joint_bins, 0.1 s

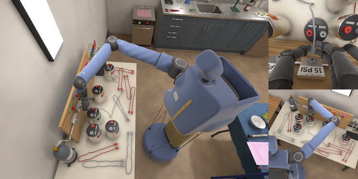R joints 96 44 -105 93 -78 0 65, 832 -328 297, 6 -2 -100, 28 96 0, 10, tips 0 -17 176, 15 14 178, -15 17 178. Torso joints 817. Base. Camera 657 349 1460, -21 -53 -82, -95 29 6

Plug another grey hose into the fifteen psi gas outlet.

133 127 122 126 131 132 128 0 128 128 128 128 128 128 128 128 128 125 128 128 128
